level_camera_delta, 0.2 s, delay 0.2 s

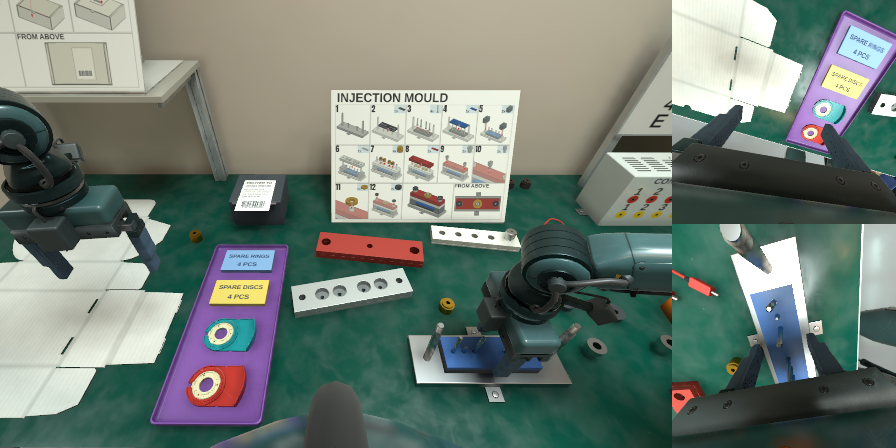R 244 475 231, 2 100 0, 0 0 -100, 62. L -322 347 288, -1 100 0, 99 1 11, 110. Base. Head 0 43. Camera 527, 0 68 73, 100 0 0

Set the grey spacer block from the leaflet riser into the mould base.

R530422521500500501500 L500500500 B500500500
